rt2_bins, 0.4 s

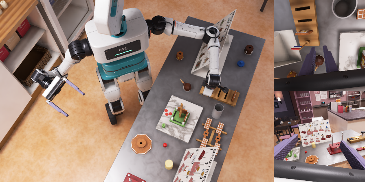R 350 -340 395, 82 56 -16, 51 -82 -27, 128. L 407 422 139, -25 9 -96, 72 -64 -25, 23. Base. Camera 1089 -139 1725, -46 9 -88, 32 95 -7

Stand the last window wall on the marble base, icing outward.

0 128 128 128 128 128 128 0 121 150 128 159 108 222 203 128 128 128
